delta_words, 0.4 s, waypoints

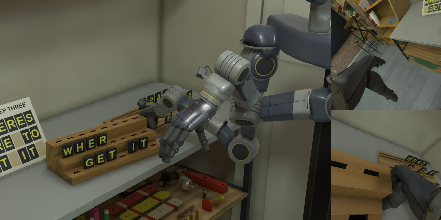R -64 831 1918, -21 98 4, -41 -13 90, 29, tips 16 16 107, 16 78 108, 6 44 74, -10 40 66, -21 39 60. L 61 582 1244, 0 100 0, 91 0 42, 96, tips 15 12 123, 21 -106 124, 4 -106 125, -13 -107 122, -28 -104 102. Base. Camera 843, 1 36 93, 100 -2 0

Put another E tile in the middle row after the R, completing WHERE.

R up 1 tipaway 0 close 7t501505499i501495500m500500500r500500500l500500500 L right 0 tipaway 0 B500500500
